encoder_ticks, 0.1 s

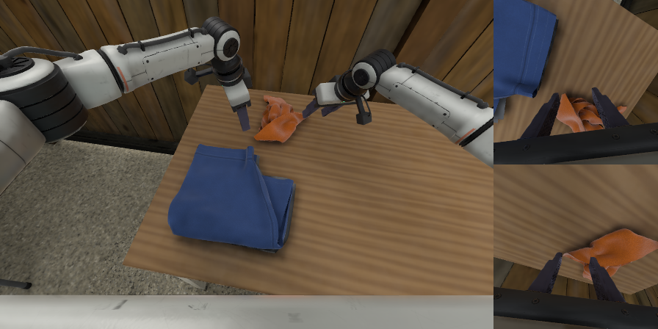R joints 65 36 -67 74 59 -62 26, 678 -221 852, 49 14 -86, -19 98 5, 56. L joints 84 7 -90 56 80 -71 -21, 633 16 874, 24 -14 -96, 92 35 18, 66. Torso joints 356. Base. Head 0 55. Camera 143 0 1314, 58 0 -81, 0 -100 0
2788,2456,1280,2886,2715,1343,2344,56,3000,2133,1025,2681,2958,1242,1807,66,356,0,0,2048,2049,2669

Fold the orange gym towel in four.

2791,2431,1287,2838,2706,1373,2338,53,3012,2107,1004,2655,2980,1250,1715,64,355,0,0,2048,2049,2669
